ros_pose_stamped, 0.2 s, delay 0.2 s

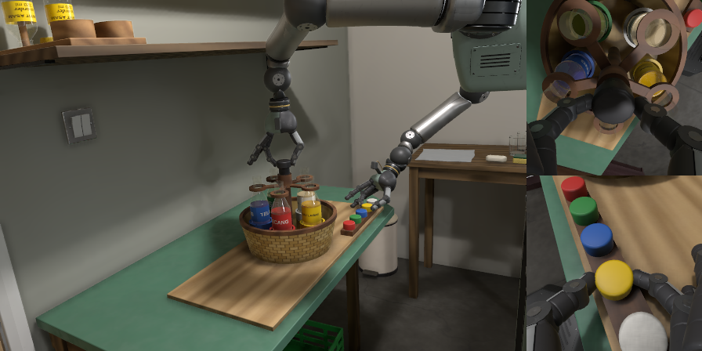R 399 -170 45, 37 72 -58, 89 -46 0, 30, tips 0 -24 144, 23 80 145, 0 23 146, -23 78 145. L 577 133 280, 0 0 -100, -98 -22 0, 34, tips 0 26 144, 23 -95 136, 0 -26 146, -23 -95 135. Camera 106 1218 564, 43 -86 -26, -90 -42 -9
right_pose: {position: {x: 0.3989, y: -0.1703, z: 0.0451}, orientation: {x: -0.761, y: -0.461, z: -0.390, w: 0.237}}
right_gripper: {position: 0.0296}
right_thumb: {thumb_x: 0.0000, thumb_y: -0.0244, thumb_z: 0.1440}
right_index: {index_x: 0.0230, index_y: 0.0804, index_z: 0.1446}
right_middle: {middle_x: 0.0000, middle_y: 0.0230, middle_z: 0.1461}
right_ring: {ring_x: -0.0230, ring_y: 0.0781, ring_z: 0.1451}
left_pose: {position: {x: 0.5765, y: 0.1327, z: 0.2797}, orientation: {x: -0.781, y: 0.625, z: 0.000, w: 0.000}}
left_gripper: {position: 0.0344}
left_thumb: {thumb_x: 0.0000, thumb_y: 0.0260, thumb_z: 0.1444}
left_index: {index_x: 0.0230, index_y: -0.0946, index_z: 0.1359}
left_middle: {middle_x: 0.0000, middle_y: -0.0261, middle_z: 0.1463}
left_ring: {ring_x: -0.0230, ring_y: -0.0954, ring_z: 0.1350}

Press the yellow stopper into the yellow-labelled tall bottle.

right_pose: {position: {x: 0.3989, y: -0.1702, z: 0.0451}, orientation: {x: -0.761, y: -0.461, z: -0.390, w: 0.237}}
right_gripper: {position: 0.0146}
right_thumb: {thumb_x: 0.0000, thumb_y: 0.0066, thumb_z: 0.1291}
right_index: {index_x: 0.0230, index_y: 0.0803, index_z: 0.1446}
right_middle: {middle_x: 0.0000, middle_y: -0.0232, middle_z: 0.1181}
right_ring: {ring_x: -0.0230, ring_y: 0.0784, ring_z: 0.1451}
left_pose: {position: {x: 0.5764, y: 0.1330, z: 0.2801}, orientation: {x: -0.677, y: 0.736, z: 0.001, w: 0.001}}
left_gripper: {position: 0.0197}
left_thumb: {thumb_x: 0.0000, thumb_y: -0.0065, thumb_z: 0.1288}
left_index: {index_x: 0.0230, index_y: -0.0824, index_z: 0.1432}
left_middle: {middle_x: 0.0000, middle_y: 0.0212, middle_z: 0.1191}
left_ring: {ring_x: -0.0230, ring_y: -0.0841, ring_z: 0.1420}
